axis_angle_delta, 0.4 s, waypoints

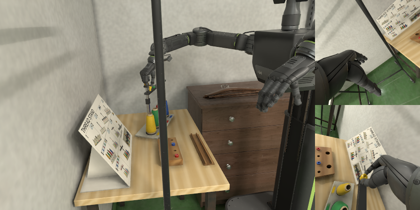R 625 -226 290, 0 1 -100, 80 60 0, 6, tips 13 26 105, 13 51 106, 5 37 56, -9 35 50, -18 34 45. L 370 422 397, 0 0 -100, -100 0 0, 81, tips 13 10 103, 18 -89 104, 3 -89 105, -11 -90 102, -24 -88 86. Base. Camera 725 894 605, -11 -93 -35, -99 14 -6

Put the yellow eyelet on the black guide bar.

right position: 1.3 -1.4 -0.5; rotation: -0.51 -0.47 -0.72 0.9; gripper: 0.0; thumb: 0.1 0.9 -0.2; index: 0.2 -0.8 -0.3; middle: 0.0 0.0 0.0; ring: 0.1 -0.1 0.1; little: 0.0 0.0 0.0
left position: 0.0 0.0 0.0
base: 0.0 0.0 0.0
